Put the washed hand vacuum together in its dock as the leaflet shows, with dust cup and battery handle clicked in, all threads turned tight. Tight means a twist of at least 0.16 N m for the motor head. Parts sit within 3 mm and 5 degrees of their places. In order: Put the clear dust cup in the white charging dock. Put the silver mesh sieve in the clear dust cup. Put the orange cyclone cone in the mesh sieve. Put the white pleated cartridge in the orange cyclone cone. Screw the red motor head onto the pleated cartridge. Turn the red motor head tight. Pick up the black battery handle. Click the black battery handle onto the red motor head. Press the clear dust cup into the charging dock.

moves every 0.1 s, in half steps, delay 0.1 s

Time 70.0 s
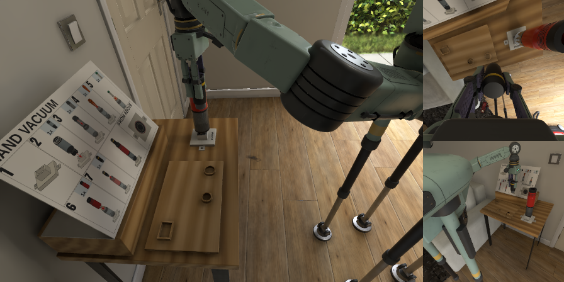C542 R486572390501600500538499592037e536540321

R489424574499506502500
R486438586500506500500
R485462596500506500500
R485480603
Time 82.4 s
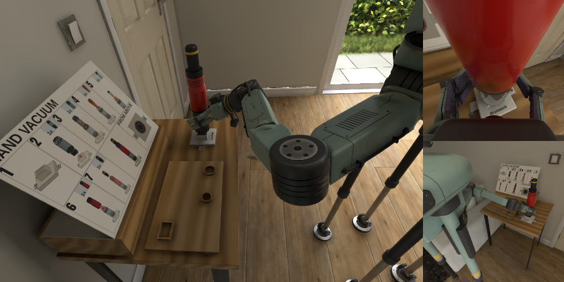C542 R479628425425554537544500590089e533579313

R539494482
R555486474
R564476470498500495500
R568466467494500489500
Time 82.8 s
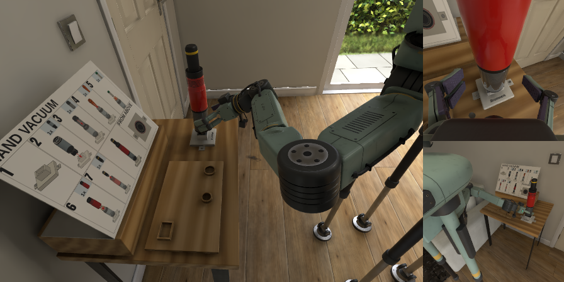C542 R488626420425555537544500590110e536579309

R565458468491500481500e519442478
R564456470487500475500e517438481
R559456472487500475500e518436484
R553458475489500480500
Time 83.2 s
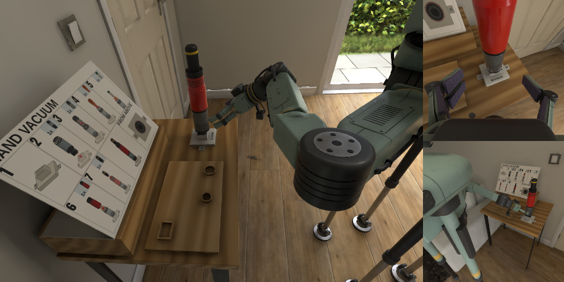C542 R502618414433567533544500590110e540568304

R538466484493500486500
R522478490
R511490496
hold
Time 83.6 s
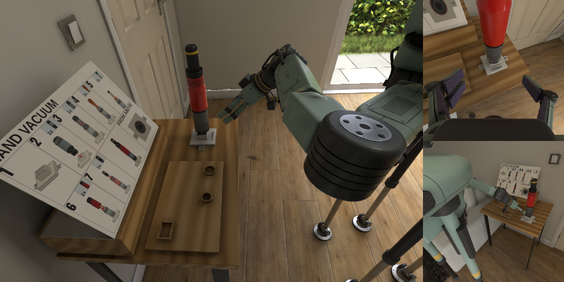C542 R509612410439573530544500590110e543560302

hold
hold
hold
hold
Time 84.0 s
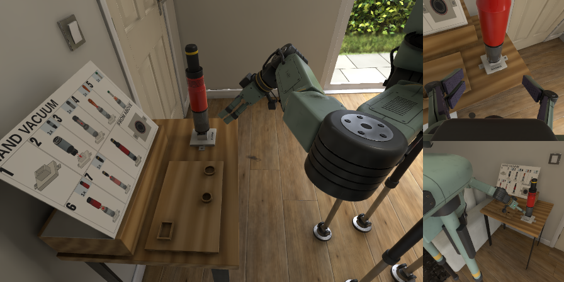C542 R509612410439573530544500590110e543559302

hold
hold
hold
hold
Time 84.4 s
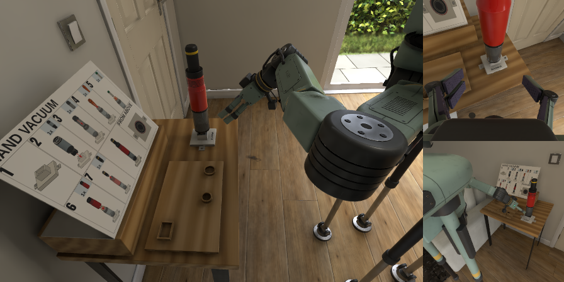C542 R509612410439573530544500590110e543559302

done
